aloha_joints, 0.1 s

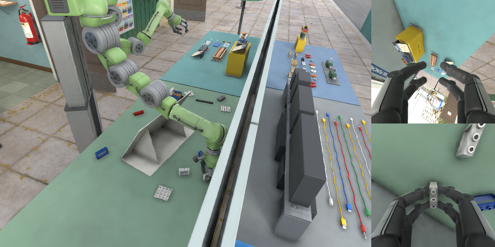R joints 40 35 26 20 151 97 12, 509 -552 39, -1 0 -100, -16 99 0, 9, tips 18 -11 146, 18 14 146, -18 13 145, -18 -12 146. L joints 32 -6 71 74 36 -111 -15, 562 496 397, 63 39 -67, -77 43 -47, 26, tips 19 21 146, 18 -21 146, -18 -21 147, -18 21 146. Torso joints 800. Base. Camera 230 -1220 880, 18 77 -61, 98 -19 5
[0.560, -0.105, 1.241, 1.286, 0.629, -1.930, -0.258, 0.21, 0.019, 0.021, 0.146, 0.018, -0.021, 0.146, -0.018, -0.021, 0.147, -0.018, 0.021, 0.146, 0.693, 0.609, 0.454, 0.342, 2.628, 1.688, 0.205, 0.07, 0.018, -0.011, 0.146, 0.018, 0.014, 0.146, -0.018, 0.013, 0.145, -0.018, -0.012, 0.146, 0.800, 0.000, 0.000, 0.000]

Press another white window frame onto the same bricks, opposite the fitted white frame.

[0.560, -0.106, 1.241, 1.286, 0.629, -1.930, -0.258, 0.21, 0.019, 0.021, 0.146, 0.018, -0.021, 0.147, -0.018, -0.021, 0.147, -0.018, 0.021, 0.146, 0.693, 0.595, 0.483, 0.346, 2.618, 1.712, 0.194, 0.00, 0.018, 0.020, 0.126, 0.018, -0.030, 0.114, -0.018, -0.029, 0.115, -0.018, 0.030, 0.115, 0.800, 0.000, 0.000, 0.000]
